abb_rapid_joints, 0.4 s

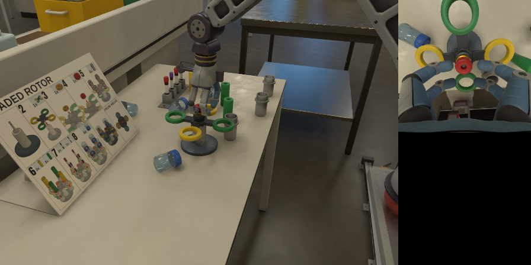R joints 17 35 95 0 50 78, 859 -170 130, 1 0 -100, -8 -100 0, 39, tips 18 -26 131, 18 29 131, -18 24 131, -18 -24 131. Torso joints 385. Base. Camera 598 687 601, 26 -81 -52, -95 -31 0
MoveAbsJ [16.7,34.9,94.6,0.3,50.1,77.7], vmax, fine, tool0;
g_MoveTo 39.1;
Set_thumb [18.4,-26.2,130.8];
Set_index [18.4,29.0,130.8];
Set_middle [-18.4,24.3,130.5];
Set_ring [-18.4,-24.2,130.5];
Set_torso [384.9];
Set_base [0.0,0.0,0.0];

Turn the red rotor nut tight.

MoveAbsJ [17.8,36.2,92.3,0.2,51.2,23.2], vmax, fine, tool0;
g_MoveTo 34.3;
Set_thumb [18.4,-26.0,130.8];
Set_index [18.4,25.7,130.8];
Set_middle [-18.4,24.8,130.5];
Set_ring [-18.4,-24.6,130.6];
Set_base [0.0,0.1,0.0];
